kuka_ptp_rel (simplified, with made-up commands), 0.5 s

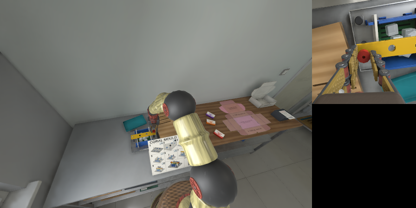R joints -15 21 35 87 -1 37 -166, 593 148 985, 1 0 -100, -2 100 0, 25. Torso joints 338. Base. Camera 61 185 1834, 71 -8 -70, -10 -99 0

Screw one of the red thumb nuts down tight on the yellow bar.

PTP_REL {A1 -0.04, A2 0.77, A3 0.32, A4 -0.32, A5 -0.02, A6 -0.76, A7 0.06}
GRIP(16.1)
